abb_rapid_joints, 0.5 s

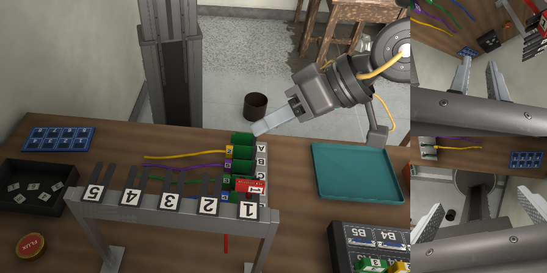R joints 136 21 -78 136 -72 48 -142, 300 -110 506, 0 0 -100, 0 -100 0, 110. L joints 88 27 -86 79 -65 34 -3, 568 73 306, -24 -67 -71, 51 -70 49, 24. Torso joints 841. Camera 881 -90 660, -65 14 -74, 21 98 0
T_ROB_R: MoveAbsJ [135.7,20.7,-77.8,135.9,-72.3,48.2,-141.9], vmax, fine, tool0;
T_ROB_R: g_MoveTo 110.0;
T_ROB_L: MoveAbsJ [87.8,27.2,-85.6,79.5,-65.2,33.9,-3.3], vmax, fine, tool0;
T_ROB_L: g_MoveTo 24.0;
Set_torso [840.5];

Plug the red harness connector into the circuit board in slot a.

T_ROB_R: MoveAbsJ [135.7,20.6,-77.8,135.8,-72.2,48.3,-141.8], vmax, fine, tool0;
T_ROB_L: MoveAbsJ [97.4,5.1,-113.8,35.5,-62.4,66.0,22.8], vmax, fine, tool0;
